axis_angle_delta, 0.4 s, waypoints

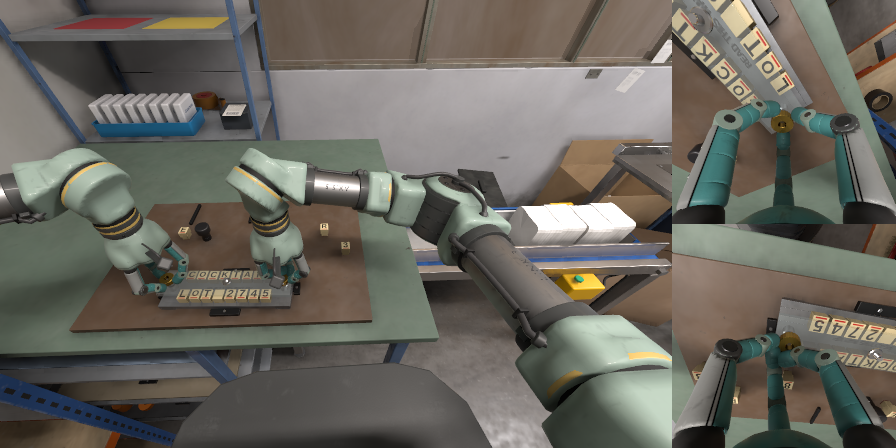R 423 82 968, -1 -1 -100, 39 92 -1, 9, tips 0 -14 145, -10 5 133, -8 -10 138. L 430 322 971, 0 0 -100, -99 13 0, 25, tips 0 18 145, 20 -2 146, -20 -12 148. Base. Head -3 45. Camera 107 -4 1431, 71 -4 -71, -6 -100 0

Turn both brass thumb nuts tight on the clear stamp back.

right position: 0.1 0.4 0.1; rotation: 0.66 -0.64 0.40 0.6; gripper: 1.7; thumb: 0.0 2.6 -1.3; index: -0.4 -1.4 -0.5; middle: 2.6 0.0 -1.2
left position: 0.0 0.0 -0.1; rotation: 0.00 0.00 1.00 47.5; gripper: 3.0; thumb: 0.0 0.3 0.0; index: 0.3 -0.4 0.0; middle: 0.0 -0.1 -0.1
base: 0.0 0.0 0.0
